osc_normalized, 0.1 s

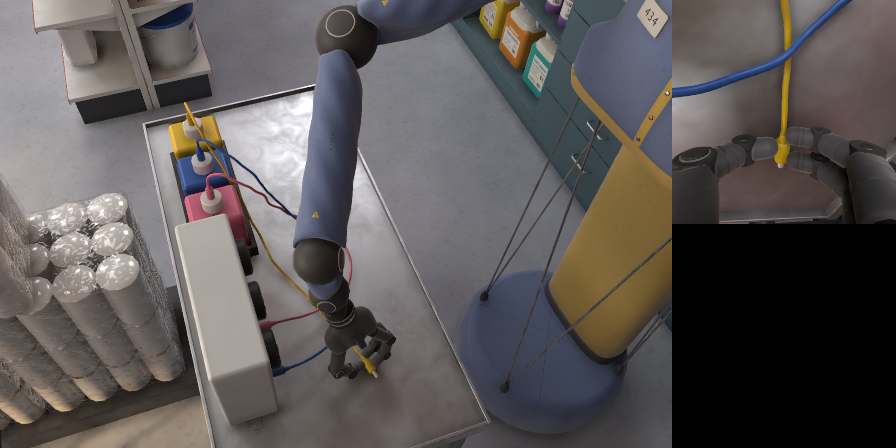R 726 99 15, -23 24 -94, -96 -23 18, 8, tips 0 -18 159, 15 11 159, -15 14 161. Camera 995 572 1275, -22 -54 -81, -92 38 0

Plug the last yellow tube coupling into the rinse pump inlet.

[0.009, -0.033, 0.050, -0.005, -0.015, -0.066, 1.00, 0.000, -0.013, 0.013, 0.000, 0.012, 0.007, 0.000, 0.006, 0.006]
